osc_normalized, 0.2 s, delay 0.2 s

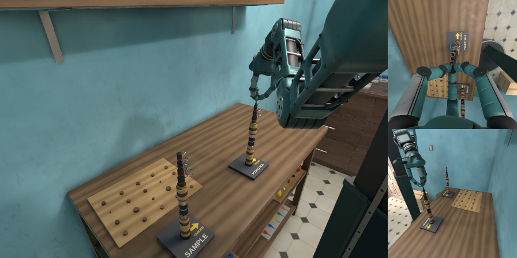R -55 -520 341, 3 -11 -99, -2 99 -11, 5, tips 0 -10 151, 10 6 152, -9 5 152. Base. Camera 316 163 625, -16 -86 -49, -98 20 -3

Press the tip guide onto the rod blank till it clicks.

[0.006, 0.005, -0.005, 0.000, 0.000, 0.000, 0.79, 0.000, 0.000, 0.000, 0.000, 0.000, 0.000, 0.000, 0.000, 0.000, 0.000, 0.000, 0.000]
